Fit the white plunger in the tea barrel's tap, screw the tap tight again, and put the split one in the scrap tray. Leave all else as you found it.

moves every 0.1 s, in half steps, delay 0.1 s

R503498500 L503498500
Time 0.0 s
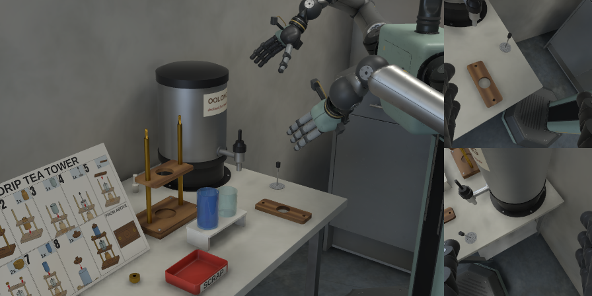C522 R545624745443575466451502587126t500425645i523574647m500574647r477574647e635588822 L569635621489565575591476534126t500576645i523426647m500426647r477426647e642610534

R502494501 L503494500
R502482501e498484499 L502482501e497484500
R503468500e497470500 L502466501e497470500
R503454500e494462501 L503454500e497460500
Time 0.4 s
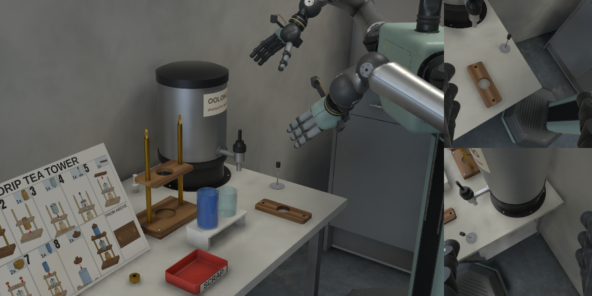C522 R545621745443575467451502587126t500425645i523574647m500574647r477574647e634587822 L569633621489565575591476534126t500576645i523426647m500426647r477426647e642609534

R503452500e492464501 L503454500e494462501
R502452501e493464500 L501454498e496460502
R502460501e497464500 L502460501e497462500
R503466500e499464502 L502464501e500464500
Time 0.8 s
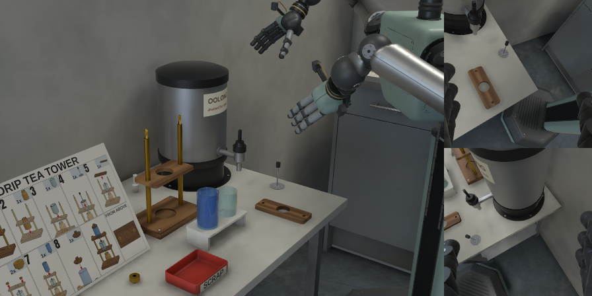C522 R545610745443575466451502587126t500425645i523574647m500574647r477574647e633577822 L569622621489565575591476534126t500576645i523426647m500426647r477426647e642598534

R503462500e497464500 L503464500e499464502
R504460501e497464500 L503460500e497464500
R503460500e497462500 L503460500e497462500
R503466500e502460501 L503466500e500462500
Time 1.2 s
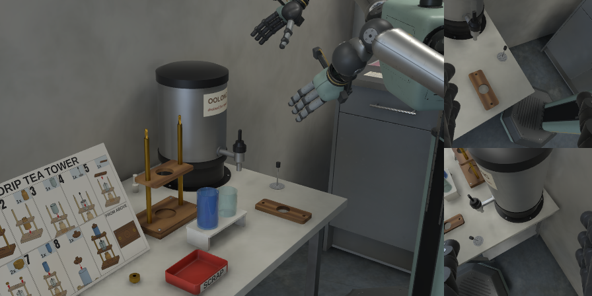C522 R545602745443575466451502587126t500425645i523574647m500574647r477574647e633568822 L569613621489565575591476534126t500576645i523426647m500426647r477426647e642590534

R502480501e507466500 L503480500e503470500
hold
hold
L502498501
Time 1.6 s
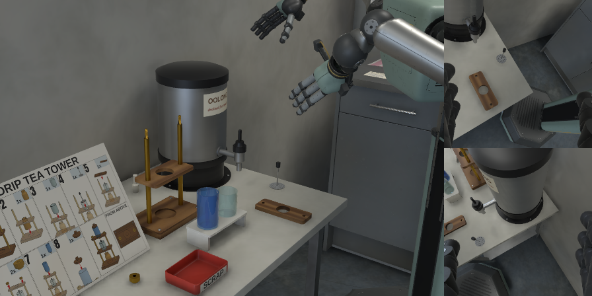C522 R545600745443575466451502587126t500425645i523574647m500574647r477574647e635564822 L569611621489565575591476534126t500576645i523426647m500426647r477426647e642586534

hold
hold
B500502498
B500507490
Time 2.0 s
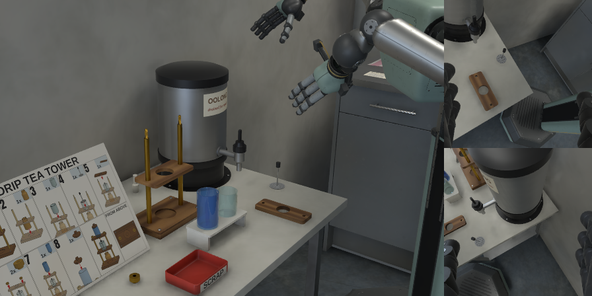C522 R545600745443575467451502587126t500425645i523574647m500574647r477574647e635564822 L569611621489565575591476534126t500576645i523426647m500426647r477426647e642586534

B500515478
B501524465
B501532454
B502538445
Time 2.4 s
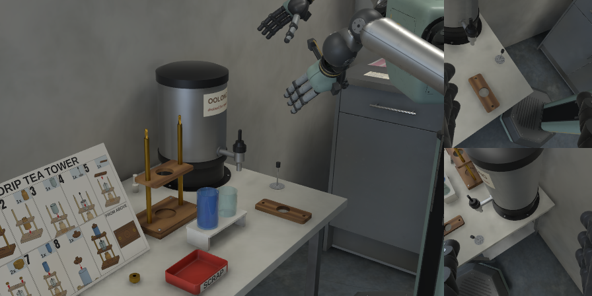C522 R553600747440575472460502592126t500425645i523574647m500574647r477574647e650564815 L564611622497565576594476525126t500576645i523426647m500426647r477426647e629586527

B502543438
B503548430
B503551426
B503552424
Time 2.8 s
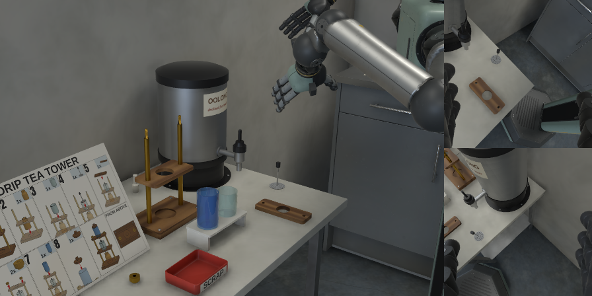C522 R570600748435575485480502598126t500425645i523574647m500574647r477574647e679564794 L555611622512565575597476505126t500576645i523426647m500426647r477426647e598586517

B503551425
B504550427
B503549429
B502544436
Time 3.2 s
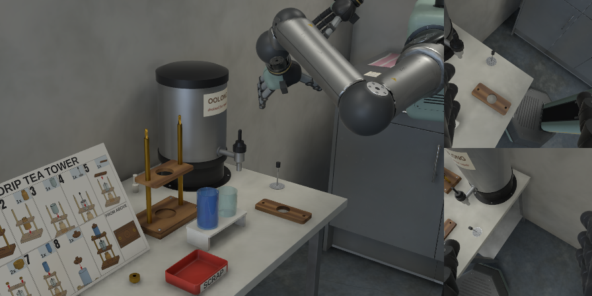C522 R588600744434575500503502600126t500425645i523574647m500574647r477574647e704564765 L545611625529565570596476483126t500576645i523426647m500426647r477426647e564586514

B502538444
B502532454
R505500504 B501525464
B500516475
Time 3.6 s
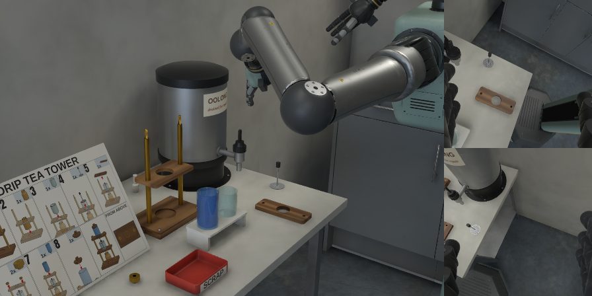C522 R599600740435575510517502599126t500425645i523574647m500574647r477574647e717564744 L539611628539565565592476469126t500576645i523426647m500426647r477426647e542586515

B500507488
hold
hold
hold
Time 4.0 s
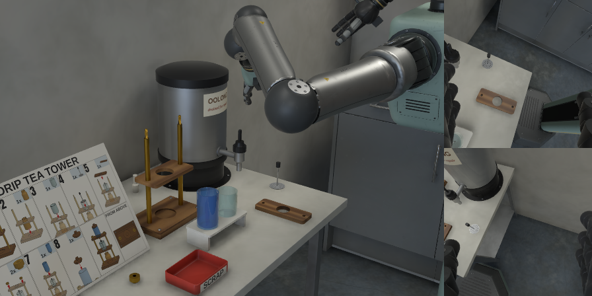C522 R601600740435575511519502598126t500425645i523574647m500574647r477574647e719564741 L539611630540565564591476467126t500576645i523426647m500426647r477426647e539586516

hold
hold
Li500499500r500499500
Li500494497r500494497
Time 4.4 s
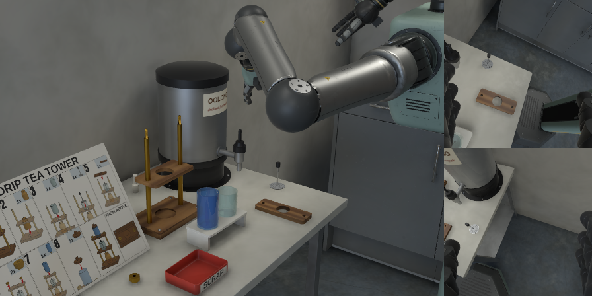C522 R601600740435575511519502598126t500425645i523574647m500574647r477574647e719564741 L539611629540565565591476467126t500576645i523426646m500426647r477426646e539586516

Li500484492r500484492
Li500480488r500480488
Li500482489r500482489
Li500487491r500487491
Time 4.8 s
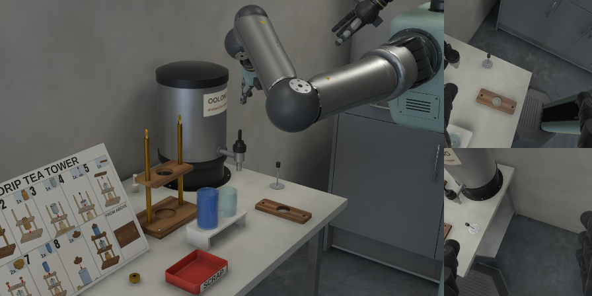C522 R601600740435575511519502598126t500425645i523574647m500574647r477574647e719564741 L539611630540565565591476467126t500576645i523407637m500426647r477407637e539586516

Li500492494r500492494
Li500494495r500494495
hold
R498500496497504500500t500502500i500498500m500498500r500498500 Lt500497500m500503500
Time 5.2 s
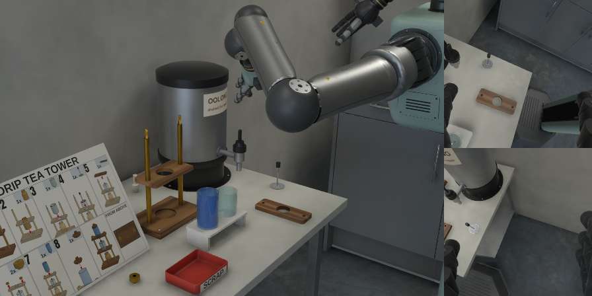C522 R601600740435575511519502598126t500425645i523574647m500574647r477574647e719564741 L539611630540565565591476467126t500576645i523398630m500426647r477398630e539586516

R488504486483516503500t500506500i500494500m500494500r500494500e461530534 Lt500494500m500506500e496508502
R479506478470528503500t500509500i500491500m500491500r500491500e423570563 L501498498t500491500m500509500
R478506479472528502500t500510500i500490500m500490500r500490500 Lt500490500m500510500e495512506
R482506484478522499500t500510500i500490500m500490500r500490500e427550543 Lt500490500m500510500
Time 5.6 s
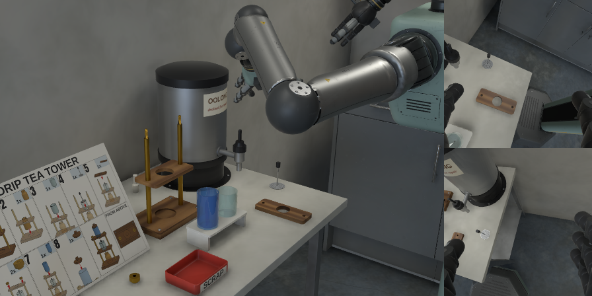C522 R597601736435576509535518592114t500433645i523564647m500564647r477564647e707575751 L539611630540565565591476467114t500567645i523398629m500435647r477398629e539587516

R488504486483518500500t500508500i500490500m500490500r500490500e455520522 Lt500492500m500511500
R488500482484516501500t500506499i500489499m500489499r500489499e466504513 L505496496t500493500m500511500
R487500481484516501500t500506499i500489499m500489499r500489499e470496511 Lt500494500m500511500
R487502483484518501500t500506500i500489500m500489500r500489500e472496512 Lt500494499m500511500
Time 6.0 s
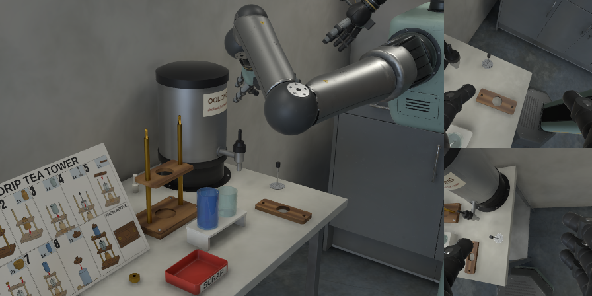C522 R593602733436577508546530584092t500441645i523552646m500552646r477552646e699576754 L539611629540565565591476467092t500558646i523398629m500448647r477398629e539588517

R486504485482518502500t500508499i500489500m500489500r500489500e477498508 Lt500493499m500511500
R487506488483518500500t500509499i500489500m500489500r500489500e480494508 Lt500492499m500511500
R484506484477524501500t500509500i500490500m500490500r500490500e473490507 Lt500492500m500510500
R467510467457546501500t500510500i500495500m500495500r500495500e445482515 Lt500491500m500505500
